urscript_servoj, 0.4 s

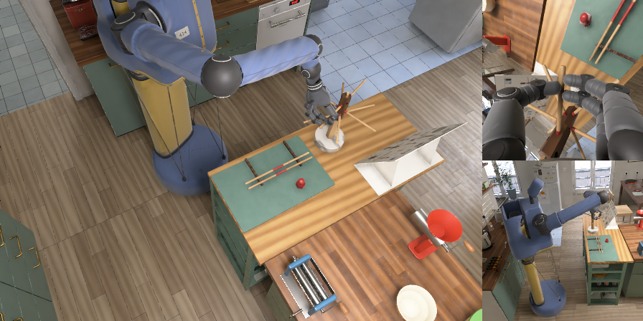R joints 111 14 -110 103 -72 -12 3, 837 55 1183, 47 -3 -88, -88 8 -47, 2, tips 0 -14 159, 15 10 161, -15 10 160. Torso joints 839. Base. Camera 1076 -909 2419, -28 42 -86, 80 60 3
servoj([1.9413, 0.2357, -1.9272, 1.7950, -1.2498, -0.2052, 0.0587])
rq_move(251)
set_thumb([0.000, -0.014, 0.159])
set_index([0.015, 0.010, 0.161])
set_middle([-0.015, 0.010, 0.160])
set_torso([0.839])
set_base([0.000, 0.000, 0.0000])

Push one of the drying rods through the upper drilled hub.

servoj([1.9408, 0.2335, -1.9276, 1.7920, -1.2502, -0.2047, 0.0567])
rq_move(240)
set_thumb([0.000, -0.018, 0.159])
set_index([0.015, 0.014, 0.161])
set_middle([-0.015, 0.014, 0.161])
set_base([0.000, 0.000, -0.0002])
